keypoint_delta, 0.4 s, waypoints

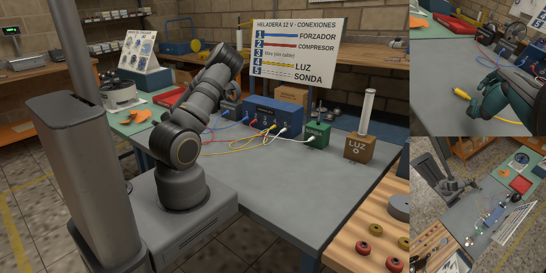R -162 547 1012, -32 92 22, 56 0 83, 12, tips 14 22 91, 14 57 91, 5 36 62. Base. Camera 573, -4 46 89, 100 9 0

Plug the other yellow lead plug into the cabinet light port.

R482525513500499506495498499t500499500i500501500m500500500
